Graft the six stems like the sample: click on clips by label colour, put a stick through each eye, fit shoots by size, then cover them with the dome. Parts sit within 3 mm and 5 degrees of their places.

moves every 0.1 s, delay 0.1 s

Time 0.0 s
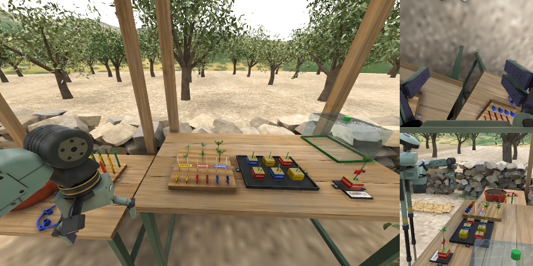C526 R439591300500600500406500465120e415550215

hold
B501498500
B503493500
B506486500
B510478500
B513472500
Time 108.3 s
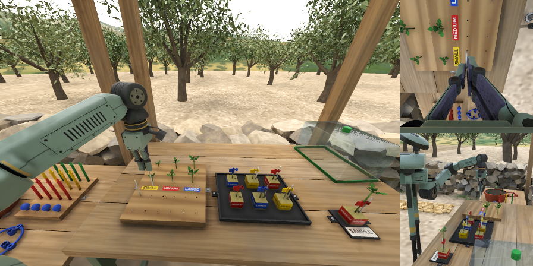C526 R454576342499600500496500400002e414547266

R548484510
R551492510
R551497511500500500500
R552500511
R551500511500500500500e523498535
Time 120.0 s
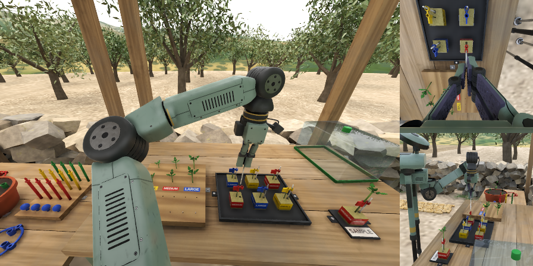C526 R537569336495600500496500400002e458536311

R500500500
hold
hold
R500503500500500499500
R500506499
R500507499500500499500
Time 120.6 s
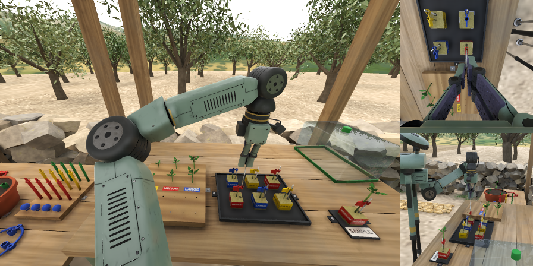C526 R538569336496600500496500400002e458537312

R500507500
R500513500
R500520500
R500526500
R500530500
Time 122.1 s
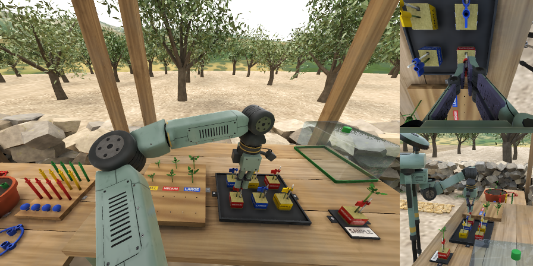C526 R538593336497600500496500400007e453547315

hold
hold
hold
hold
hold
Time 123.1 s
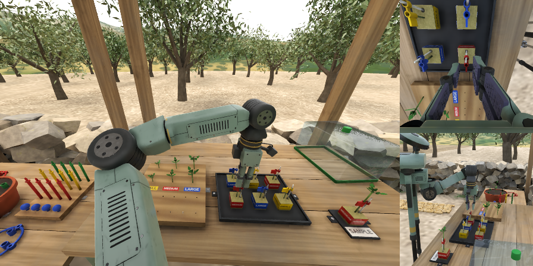C526 R537587336497600500496500400023e453545314

R466482512
R456494516500499499500
R451502518500499499500
R450504517500498500500
R453504516
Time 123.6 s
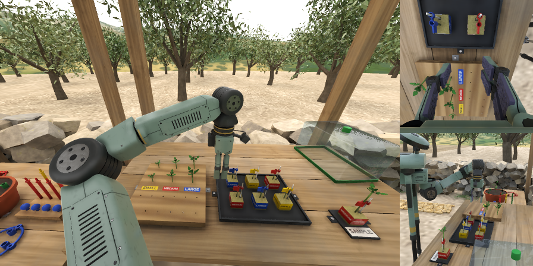C526 R516582344499600500498500400057e441547306

R451504517500499500500
R452505517e478500476
R451505518500498500500e481496475
R452503517500498500500
R452505517
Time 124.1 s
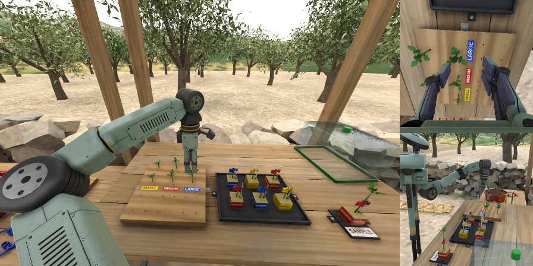C526 R489584353499600500501500400057e428550295

R455512516500499500500e487504484
R460519514e489499483
R475521509501499500500e492503489
R488520504
R497513501
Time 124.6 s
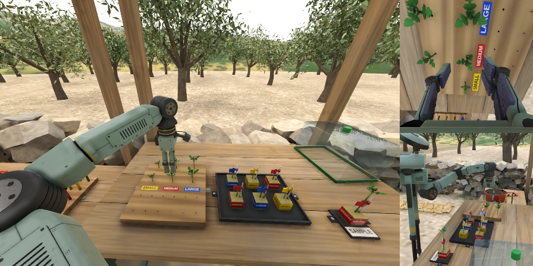C526 R470592360500600500502500400057e421553288

R500504500
hold
hold
R499505501
R499510501
R499514501
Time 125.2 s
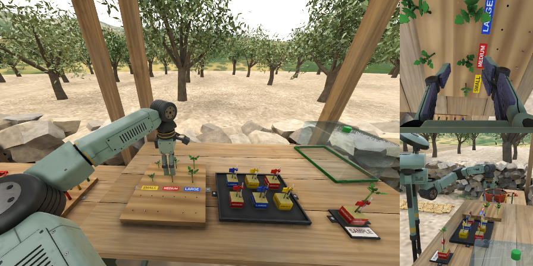C526 R469595360500600500502500400057e420555287

R500514500
R500511500
R500507500
R500504500500499500500
hold
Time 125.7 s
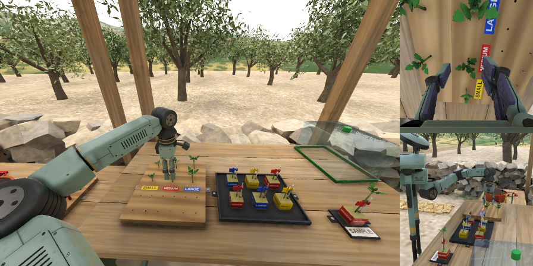C526 R469601360500600500502500400057e419558287

hold
R500500500500500500480
hold
hold
hold
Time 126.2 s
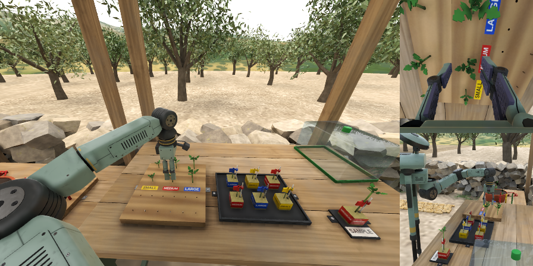C526 R469602360500600500503500400049e419558287

hold
hold
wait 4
R500499500
R500496500
R500492500
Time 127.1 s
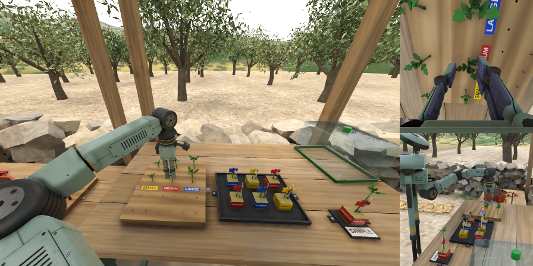C526 R469601360500600500503500400037e419558287

R500490500
R500489500
R500487500
R500486500
R500491500
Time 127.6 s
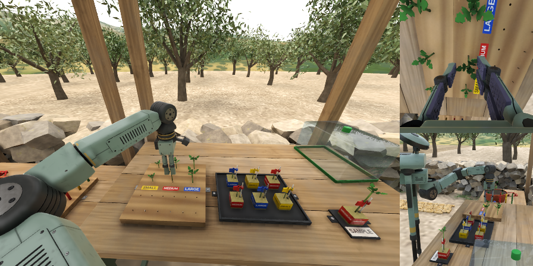C526 R469595360500600500503500400037e420555287

R500497500
hold
hold
R500492500500501500500
R502482500500503500500
R509471500500505500500
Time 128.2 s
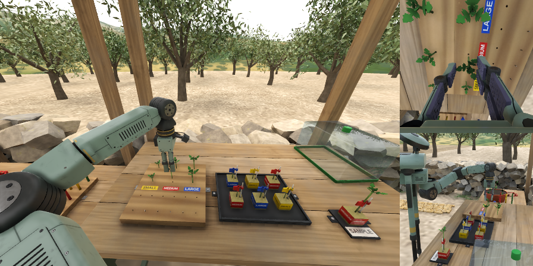C526 R469591360500600500502500400037e421553287

R518464500500505500500
R530465500500506501500
R541474500500507501500
R548483500500507500500
R551489499500507500500
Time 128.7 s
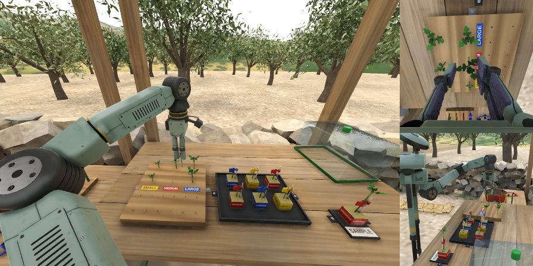C526 R484575360499600500491500400037e429545293

R552494499500507500500
R553496500500507500500
R553497500500507500500
R553497499500507500500
R552497499500507499500
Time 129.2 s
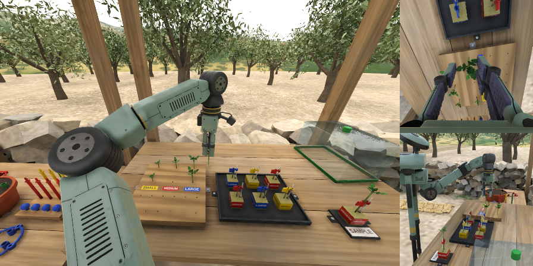C526 R513572360499600500478500403037e445540305

R552497500500507499500
R553497500501507500500
R554497499501507500500
R553497499501507500500
R552498500500507500500
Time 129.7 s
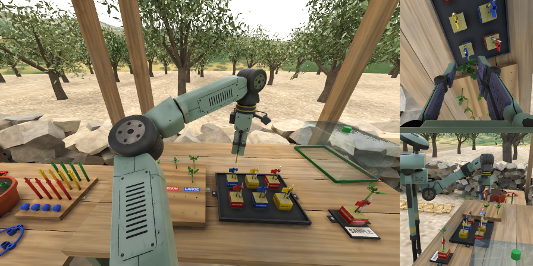C526 R541570360499600500465500406037e465537316

R553498500500507499500
R552497499501507499500
R552498499501507500500
R551500499501507500500
R543508500501506500500
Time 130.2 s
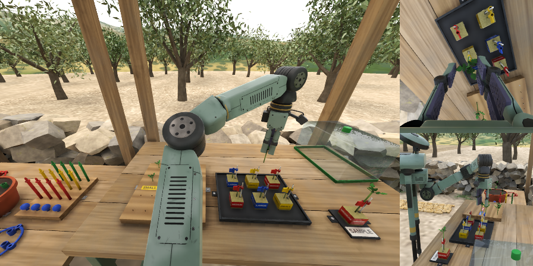C526 R570569359498600500453500412037e492538321

R533516500501505499500
R519519501501504499500
R508516501
R502509500500501500500
hold
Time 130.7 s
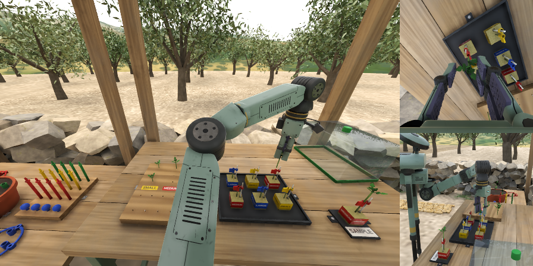C526 R582576359499600502447501415037e505542323

hold
hold
R499503501499500499500
R500506501
R500507501499500499500
R500507500
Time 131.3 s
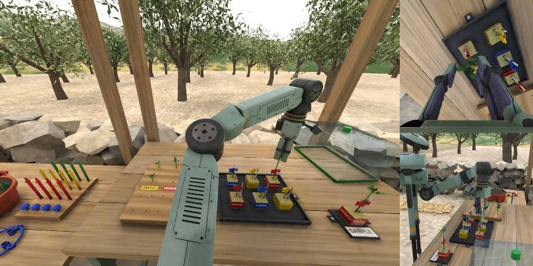C526 R582578359499600500446500416037e504543323

R500507500
R500507499
hold
R500501500
hold
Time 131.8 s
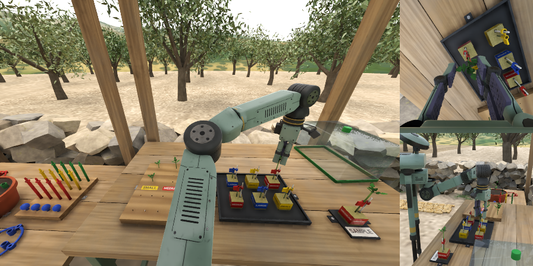C526 R582581359500600500446500416037e503544324

hold
R500500500500500500503
hold
hold
hold
hold
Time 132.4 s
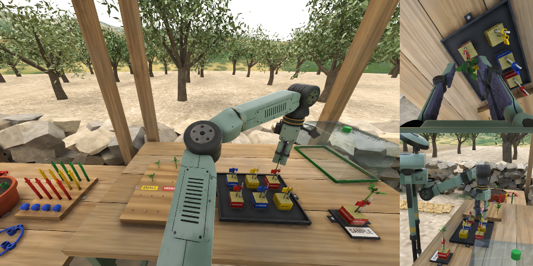C526 R582581359500600500446500416040e503544324

hold
R500500500500500500512
hold
hold
hold
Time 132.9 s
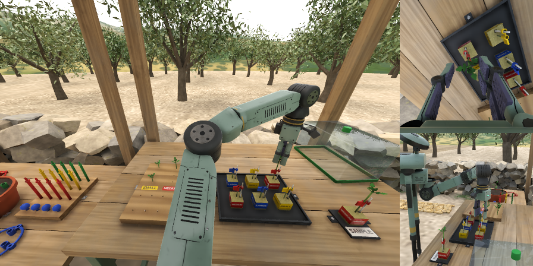C526 R582581359500600500446500416047e503544324

hold
hold
hold
hold
R501500503496500501500
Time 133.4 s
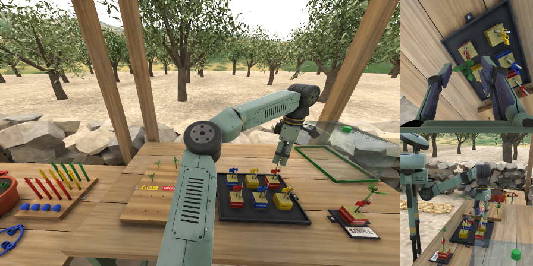C526 R582581359500600500446500416052e503544324

R501500505493500501500
R501500503495500501500
hold
hold
R500500500500500500485
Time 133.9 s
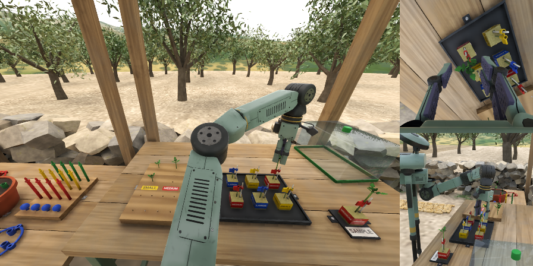C526 R583581360498600493447493416052e507546324

hold
hold
hold
hold
hold
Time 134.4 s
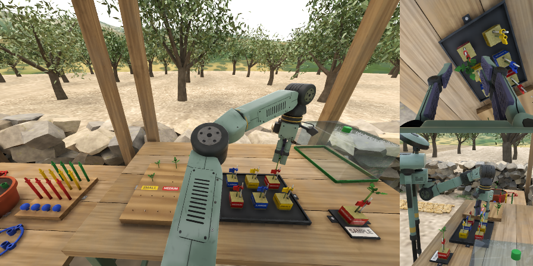C526 R583581360498600493447493416049e507546324

hold
hold
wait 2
R500500500501500500500
R500499498504500499500
R499498496506500499500
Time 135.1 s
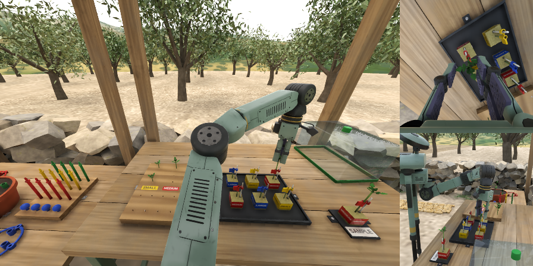C526 R583581360498600494447494416037e507546324

R499500496504500499500
R500502498
R500503500
R500501500500500500503
hold
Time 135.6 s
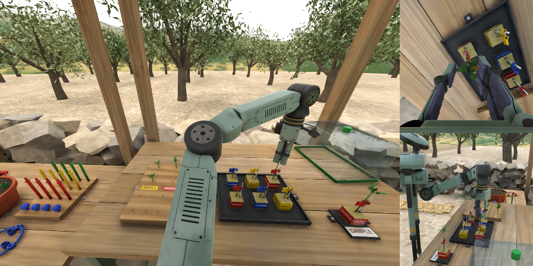C526 R583581359500600499446499416037e503544324

R500500500
hold
hold
hold
R500500500500500500512
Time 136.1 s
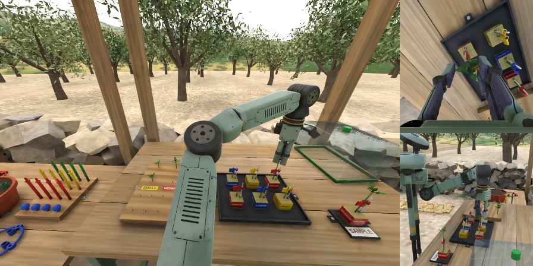C526 R583581359500600499446499416040e503544324

hold
hold
hold
hold
hold
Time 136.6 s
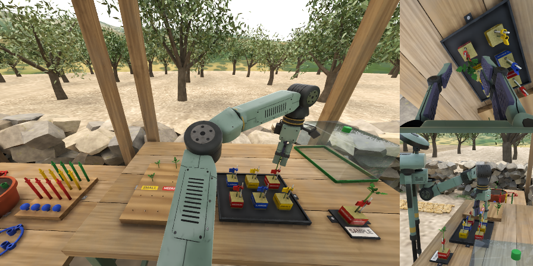C526 R583581359500600499446499416052e503545324

hold
hold
hold
R499499497505500499500
R498499495509500498500
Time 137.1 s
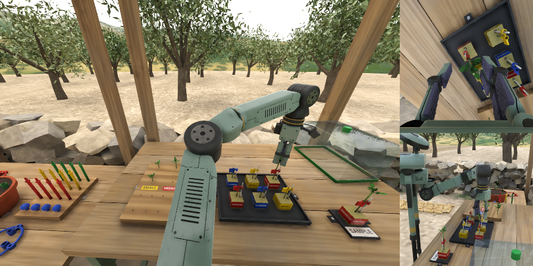C526 R583581359500600499446499416052e503544324

R498498496507500498500
R500499498
hold
hold
R500500500500500500485
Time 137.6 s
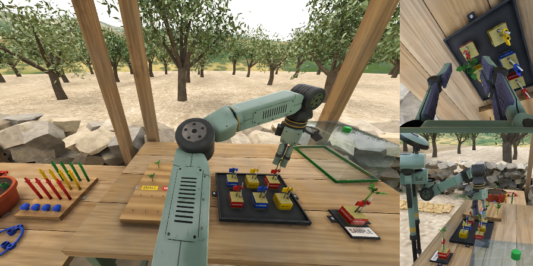C526 R582581358502600508447508416052e498542324

hold
hold
hold
hold
hold
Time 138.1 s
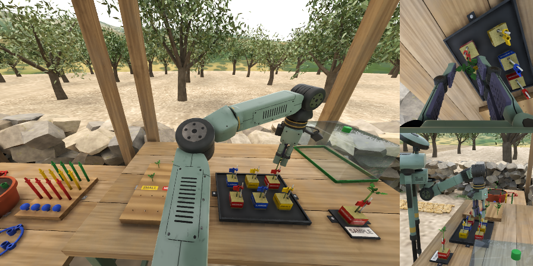C526 R582581358502600508447508416037e498542324

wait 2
R500500501498500500500
R500499502496500501500
R501499503495500502500
R501499503494500502500
R501501503495500501500
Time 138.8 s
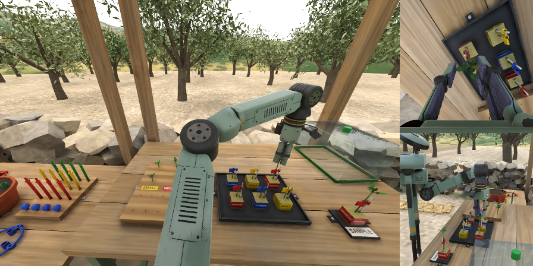C526 R582581359500600502447502415037e501543324

R500503502
hold
R500501500
R500501500500500500503
hold
hold
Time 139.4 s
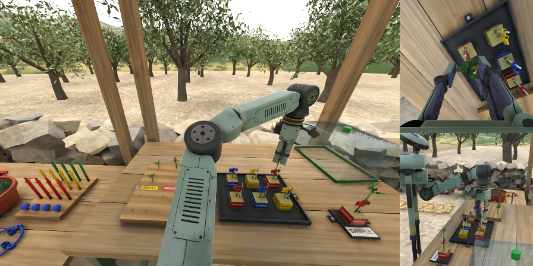C526 R582581359500600499446499416037e503545324

hold
hold
hold
R500500500500500500512
hold
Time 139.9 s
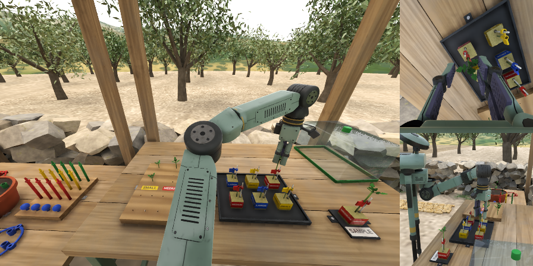C526 R582582359500600499446499416040e503545324

hold
hold
hold
hold
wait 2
R503499503497500504500
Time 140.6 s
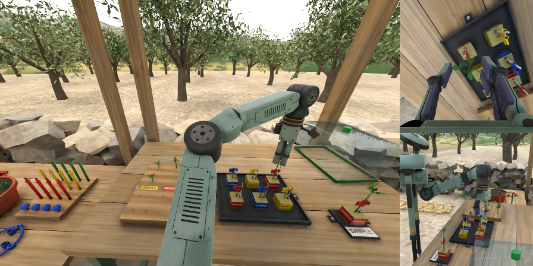C526 R582582359500600499446499416052e503545324

R505499505494500508500
R505500503495500506500
hold
hold
hold
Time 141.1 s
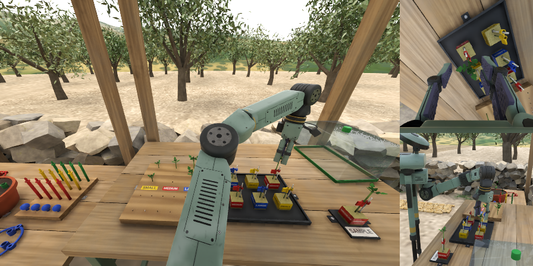C526 R584581360492599492447489416052e513546323

hold
R500500500500500500485
hold
hold
hold
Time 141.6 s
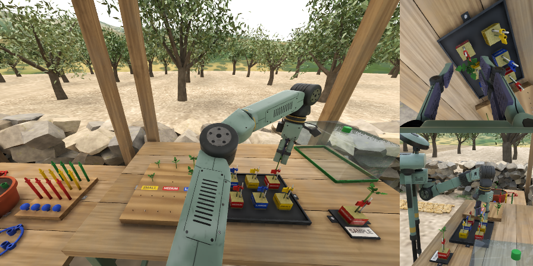C526 R584581361492599493447490416044e512546323

hold
hold
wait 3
R499499499502500498500
R498498498504500496500
R496498497504500495500
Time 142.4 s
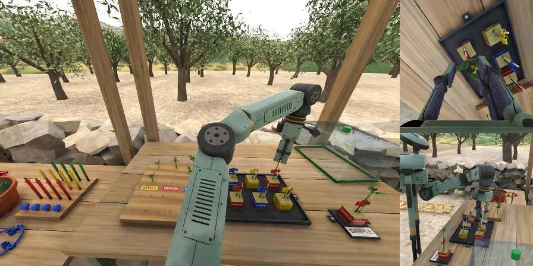C526 R583581360494600495447492416037e511545323

R496499497504500495500
R498501498
R500503499
hold
R500501500500500500503
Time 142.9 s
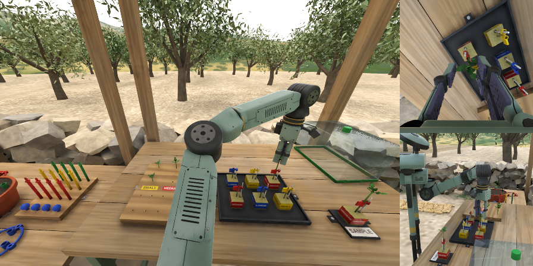C526 R583581359500600499447499415037e503544324

hold
hold
hold
hold
hold
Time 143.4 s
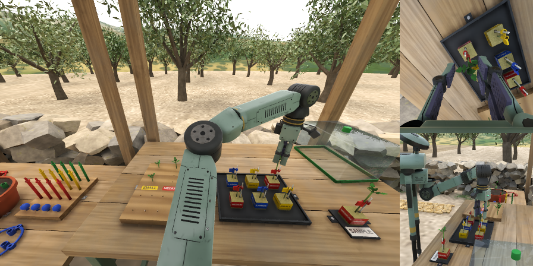C526 R582581359500600500447499415040e503544324

R500500500500500500512
hold
hold
hold
hold
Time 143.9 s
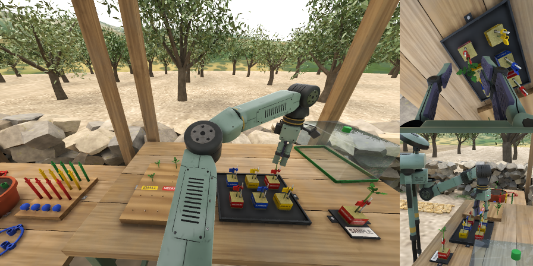C526 R582581359500600500447499415052e503544324

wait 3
R497500501498500495500
R494499502497500490500
R494499502498500492500
hold
R501500500
